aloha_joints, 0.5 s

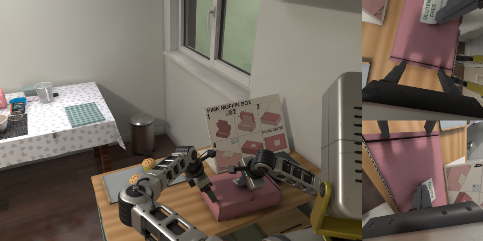R joints 56 15 -56 99 31 -97 -37, 528 -40 980, 51 5 -86, 85 8 52, 0. L joints 86 34 -93 79 106 -64 -44, 532 92 965, 4 -44 -90, -99 -10 0, 81. Torso joints 450. Base. Camera -228 398 1711, 85 -22 -48, -25 -97 0
[1.499, 0.591, -1.631, 1.373, 1.849, -1.117, -0.774, 0.73, 0.971, 0.270, -0.976, 1.720, 0.537, -1.692, -0.654, 0.00, 0.450, 0.000, 0.000, 0.000]

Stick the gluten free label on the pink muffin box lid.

[1.488, 0.581, -1.646, 1.367, 1.833, -1.109, -0.770, 0.73, 1.018, 0.209, -0.938, 1.550, 0.675, -1.762, -0.726, 0.00, 0.449, 0.000, 0.000, 0.000]
